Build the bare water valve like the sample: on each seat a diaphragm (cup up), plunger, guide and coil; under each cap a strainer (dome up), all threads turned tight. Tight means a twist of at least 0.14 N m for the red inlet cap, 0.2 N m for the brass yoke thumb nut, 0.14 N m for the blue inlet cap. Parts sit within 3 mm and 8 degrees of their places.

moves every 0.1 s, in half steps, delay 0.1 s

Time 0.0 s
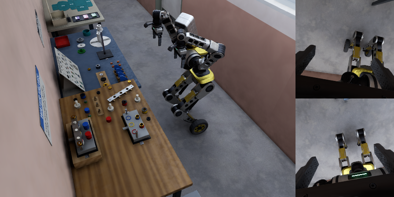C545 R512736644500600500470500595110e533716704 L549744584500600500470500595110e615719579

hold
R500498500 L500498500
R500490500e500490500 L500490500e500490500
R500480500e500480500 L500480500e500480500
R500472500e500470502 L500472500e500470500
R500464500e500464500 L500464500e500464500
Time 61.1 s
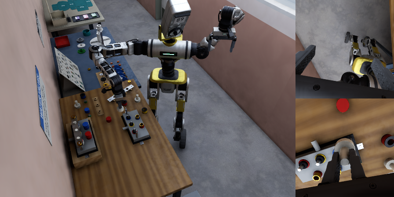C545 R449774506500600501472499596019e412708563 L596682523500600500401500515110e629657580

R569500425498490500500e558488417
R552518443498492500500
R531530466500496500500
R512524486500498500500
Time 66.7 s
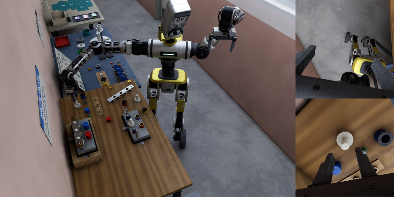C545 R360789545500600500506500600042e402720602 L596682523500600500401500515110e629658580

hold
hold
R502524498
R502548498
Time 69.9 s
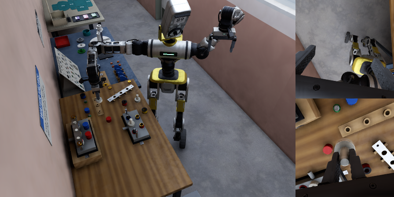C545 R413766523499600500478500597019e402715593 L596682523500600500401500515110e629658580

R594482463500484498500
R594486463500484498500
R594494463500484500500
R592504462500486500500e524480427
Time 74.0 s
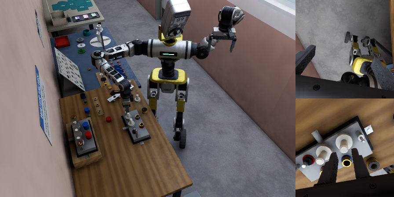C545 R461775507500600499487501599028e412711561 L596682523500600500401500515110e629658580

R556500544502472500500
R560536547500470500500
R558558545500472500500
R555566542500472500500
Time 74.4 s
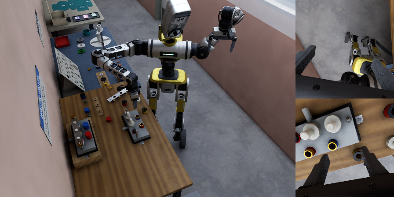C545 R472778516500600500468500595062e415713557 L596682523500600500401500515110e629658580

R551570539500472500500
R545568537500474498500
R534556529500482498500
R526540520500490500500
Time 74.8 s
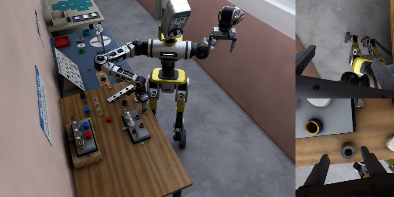C545 R483793525500600500450500587062e419720551 L596682523500600500401500515110e629658580

R513522510
hold
R500500500
hold
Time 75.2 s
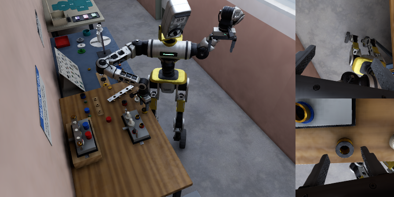C545 R485797527500600500448500585062e420722549 L596682523500600500401500515110e629658580

R500502500
R500520500
R500538500e505512495
R498542500
R500536498
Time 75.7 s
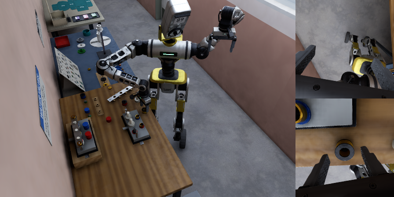C545 R485803527500600500448500585062e421724548 L596682523500600500401500515110e629657580

R500524500
hold
hold
R500498500500498500473
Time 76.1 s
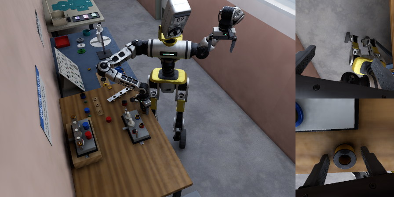C545 R485807527500600500448500585062e422726548 L596682523500600500401500515110e629657580

hold
R500500500500500500500
hold
hold
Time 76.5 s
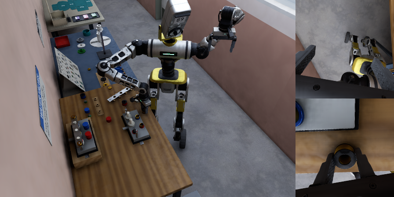C545 R485807526500600500447500585038e421726548 L596682523500600500401500515110e629657580

hold
R498478498
R495454493500502500500
R485438474500510500500
R474430454500516500500
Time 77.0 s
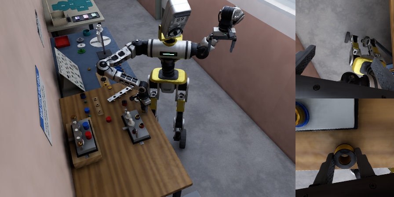C545 R484800525500600500448500586038e420721550 L596682523500600500401500515110e629657580

R464434438500520500500
R459442432500522500500
R456450427500522500500
R454456423500522500500
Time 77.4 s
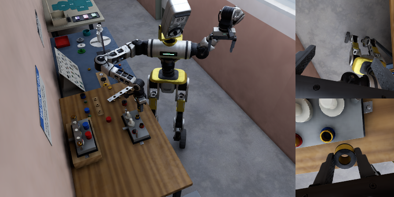C545 R476786511500600500463500593038e418716552 L596682523500600500401500515110e629657580

R454462423500524500500e509478491
R456464423500522500500
R462472436498514502500
R474482456498508502500
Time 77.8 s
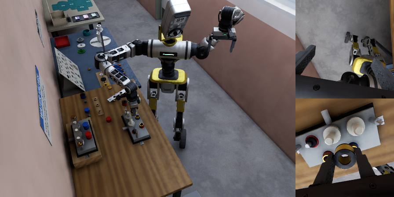C545 R465777493500600500479500598038e421712549 L596682523500600500401500515110e629658580

R487492476
hold
R500500500
hold
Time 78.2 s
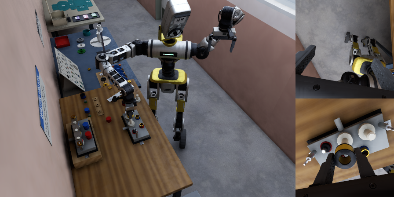C545 R463776490500600500481500598038e421712548 L596682523500600500401500515110e629658580

hold
hold
R498518500
R498534502
R500538502
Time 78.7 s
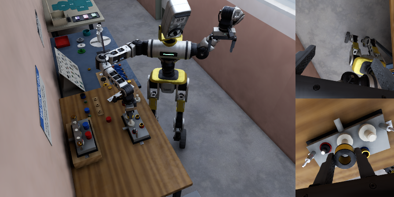C545 R463780490500600500481500598038e421714548 L596682523500600500401500515110e629658580

R500534500
R500540500
R500546500
R500542498
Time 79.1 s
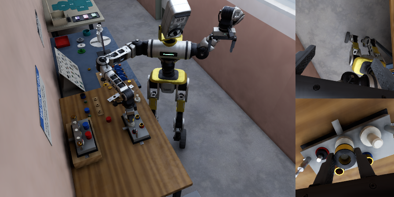C545 R463790490500600500481500598038e422718547 L596682523500600500401500515110e629658580

R500532500
R500518500
hold
hold
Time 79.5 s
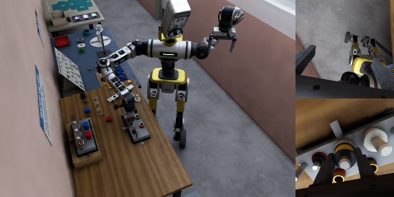C545 R463793490500600500481500598038e422720547 L596682523500600500401500515110e629658580

hold
R500502500500500500510
hold
hold
hold
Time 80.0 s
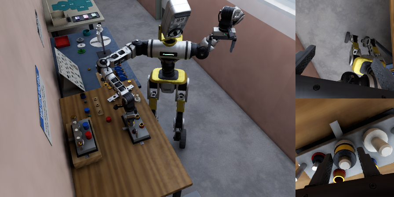C545 R463794490500600500481500598048e422720547 L596682523500600500401500515110e629658580

R502486500
R500462500
R493436505
R486420512
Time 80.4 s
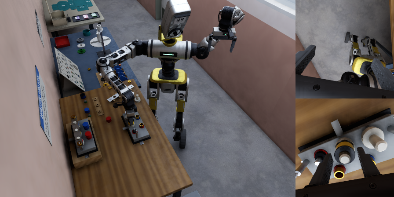C545 R462783491500600500481500598048e421717548 L596682523500600500401500515110e629658580

R466432528500502500514
R438464550500504500500e455482560
R420490564502504498500e446490581
R416502567502504500500e449502588
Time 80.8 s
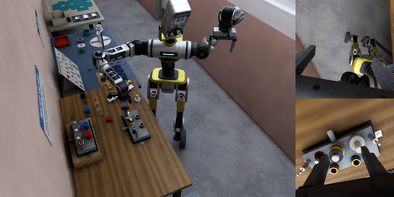C545 R451776500500600500483500599062e412712561 L596682523500600500401500515110e629658580

R418506567500504500500
R418510567500504500500
R416512567502506500500
R418514567502506500500
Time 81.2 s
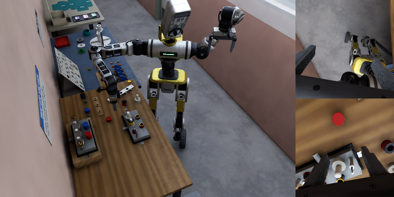C545 R432778516500600500487500599062e404715582 L596682523500600500401500515110e629658580

R418514565500504500500
R418514565500504502500
R418516567502506502500
R418518567502506500500
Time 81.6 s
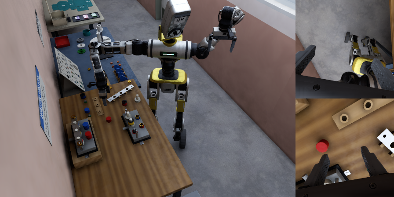C545 R412782533500600500491500600062e402719601 L596682523500600500401500515110e629658580

R418518565500504500500
R418518565500504500500
R418518565500504500500
R418520563500506502500e515512551
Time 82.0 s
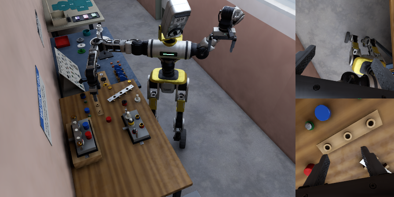C545 R396786545501600500493500600062e404721617 L596682523500600500401500515110e629658580

R420522566502506502500e513516540
R420524566500504500500
R420526566500504500500
R420528564
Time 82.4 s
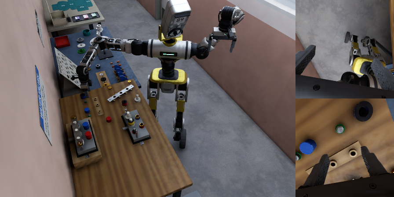C545 R376792562501600500498500600062e407723625 L596682523500600500401500515110e629658580

R430530555500502500500
R448530541500504500500
R468522526502502502500
R488510511
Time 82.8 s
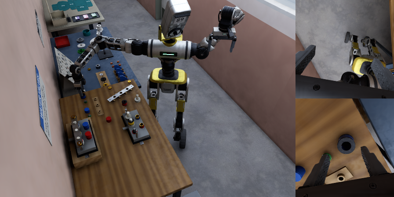C545 R366797570501600500499500600062e407723625 L596682523500600500401500515110e629658580

hold
hold
R500520500e500508498
R500540498
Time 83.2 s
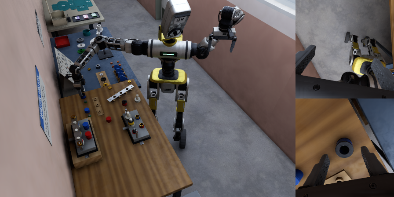C545 R366799570500600500499500600062e407723625 L596682523500600500401500515110e629658580

R498544498
R500538500
R500522500
hold
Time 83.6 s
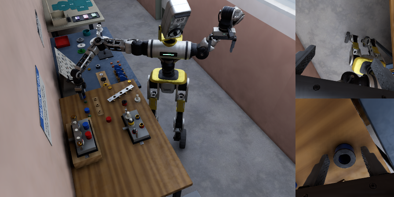C545 R365807570500600500499500600062e406723622 L596682523500600500401500515110e629658580

hold
R500500500500500500473
hold
hold
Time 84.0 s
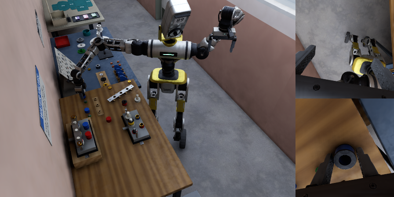C545 R365807570500600500499500600039e406723622 L596682523500600500401500515110e629658580

hold
hold
R502500500500500500496
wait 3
R509480493
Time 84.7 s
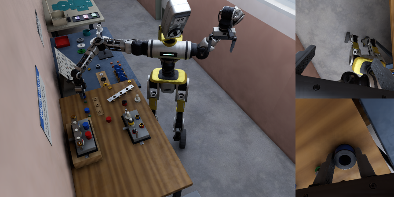C545 R366807570500600500499500600039e406723622 L596682523500600500401500515110e629658580

R523460483498498500500
R547454466500490500500
R569456453500482500500
R580460445500478500500e500502498
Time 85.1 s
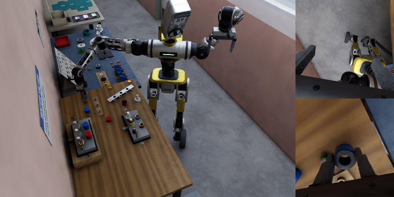C545 R373799564500600500493500600039e407722625 L596682523500600500401500515110e629658580

R583464443500474498500e496504487
R583466441500470498500
R585470441500468500500
R585472441500468500500
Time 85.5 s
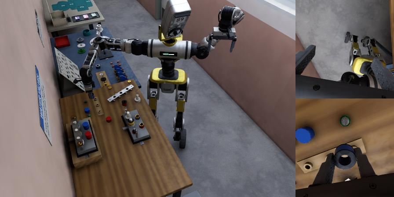C545 R392791552500600500473500596039e405722620 L596682523500600500401500515110e629658580

R585472441500468498500
R585472441500468498500
R583474439500468500500
R585474441500468500500
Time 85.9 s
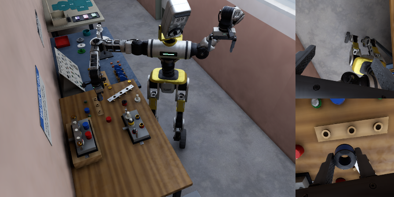C545 R411785538500600500450500586039e402720607 L596682523500600500401500515110e629658580

R585474441500466498500
R585476441500466498500
R585478439498468500500e508480414
R585480439498468500500e515474409
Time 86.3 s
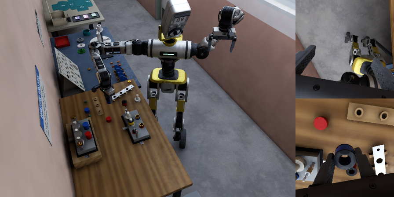C545 R430779525500600501429500571039e403716588 L596682523500600500401500515110e629657580

R585480439500468500500
R585484439500472500500
R583488443500476498500
R569498453498482498500
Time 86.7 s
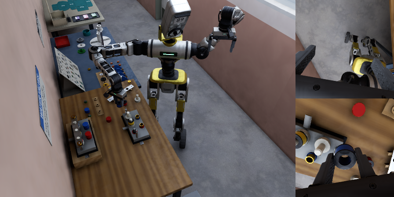C545 R451775510500600501414500551039e409712567 L596682523500600500401500515110e629658580

R549506466498490500500
R525506483
R507502495
hold
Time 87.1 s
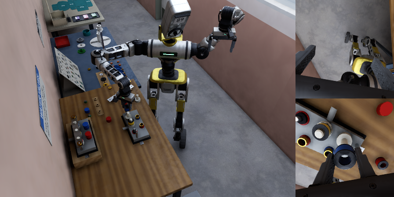C545 R458776505500600500412500547039e412712561 L596682523500600500401500515110e629658580

hold
hold
hold
R500516500
R500532500
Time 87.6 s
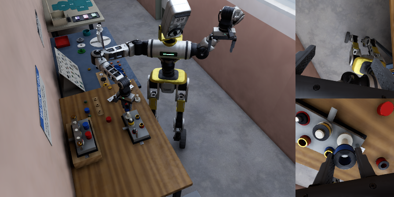C545 R458778505500600500412500547039e412713560 L596682523500600500401500515110e629658580

R500538500
R500536500
R500540500500498500500
R500546500
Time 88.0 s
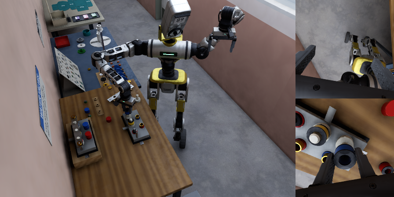C545 R457786505500600500412500547039e413716559 L596682523500600500401500515110e629658580

R500542500
R500532500e503508496
R500516500e503500496
Re500498500
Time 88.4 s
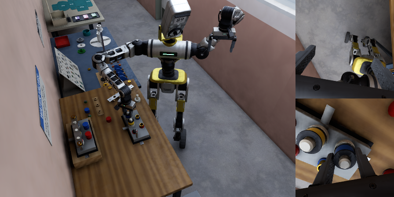C545 R457794505500600500411500546039e413718558 L596682523500600500401500515110e629658580

hold
hold
R500500500500500500510
R500500500500500500509
hold
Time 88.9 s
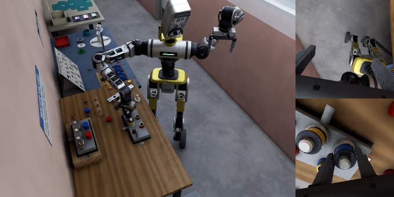C545 R458794505500600500411500546049e413718558 L596682523500600500401500515110e629658580

hold
R500488500
R500464500
R496438501500508500500
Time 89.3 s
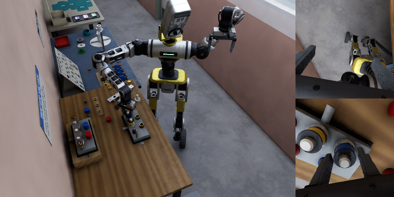C545 R457790505500600500411500546048e413717559 L596682523500600500401500515110e629658580

R488420502500518500500
R463432507500530500492
R427468514502540500500
R404498519502548500500
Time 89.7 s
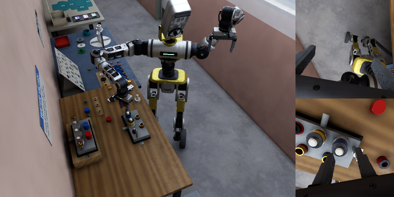C545 R449777507500600500424500564040e409713566 L596682523500600500401500515110e629658580

R398514520500552500500e476506559
R400522518500554500500e480506554
R402526519500554500500
R402528519500554500500
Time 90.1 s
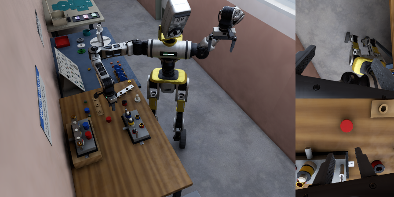C545 R427781511500600500456500590040e404715579 L596682523500600500401500515110e629658580

R402532519500554500500
R404534519500554502500
R406536519500554502500
R406538519500552500500
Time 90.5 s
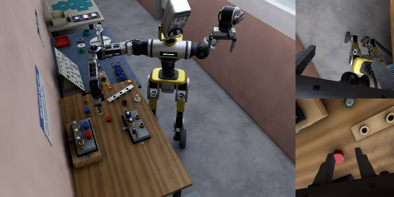C545 R405789516500600500497500600040e403718586 L596682523500600500401500515110e629658580

R409542518500548500500
R421542515500538502500
R444540510500524502500
R469528506500512500500
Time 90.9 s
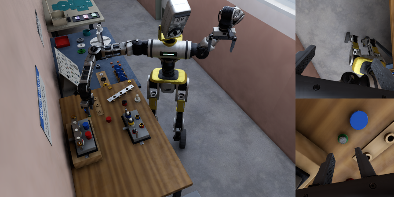C545 R388798519500600500526500597040e403721586 L596682523500600500401500515110e629658580

R488512502
hold
hold
R502516498
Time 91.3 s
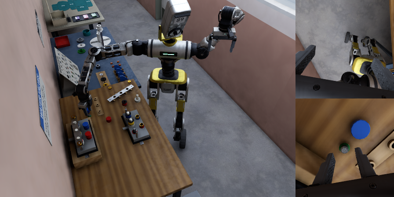C545 R386799520500600500527500596040e403721586 L596682523500600500401500515110e629658580

R500532498
R500534500e502502486
R500530500
R500516498
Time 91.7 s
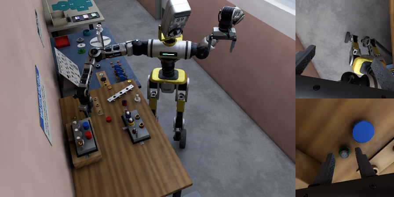C545 R386806519500600500527500596040e404722583 L596682523500600500401500515110e629658580

hold
hold
R500500500500500500474
hold
hold
